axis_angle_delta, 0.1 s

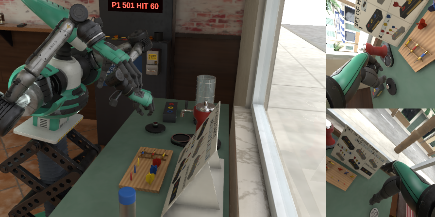R 403 -326 406, 0 0 -100, 100 0 0, 96, tips 15 -12 123, 21 106 124, 4 106 125, -13 107 122, -28 104 102. L 405 40 172, 2 52 -85, -100 4 0, 8, tips 15 -30 124, 16 -60 125, 6 -44 74, -10 -40 65, -21 -39 59. Base. Camera 662 -1153 669, -14 92 -36, 99 16 2

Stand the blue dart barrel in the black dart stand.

right position: 0.0 0.0 0.0; thumb: 0.0 0.0 0.0
left position: 0.0 -3.3 -2.8; rotation: 0.99 0.02 -0.12 4.3; gripper: 1.0; thumb: -0.1 0.0 0.1; index: 0.0 -0.4 0.1; middle: 0.0 0.0 0.0; ring: 0.0 0.0 0.1; little: 0.1 0.0 0.0
